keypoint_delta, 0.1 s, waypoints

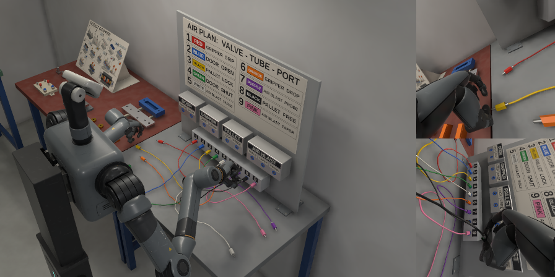R 113 1288 1304, 66 75 10, 2 -15 99, 1, tips 16 33 107, 25 57 109, 6 45 63, -14 43 56. L -357 1437 1745, 2 100 0, -42 0 -91, 9, tips 17 -28 107, 26 -64 109, 6 -44 75, -13 -40 67. Base. Camera 1485, 0 63 77, 100 0 0

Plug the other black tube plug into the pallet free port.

R494481516497501523493502514t503512494i499487493m500500500r500500501 L500500500498501497502501505t500500500i500500500m500500500r500500500 B500500500
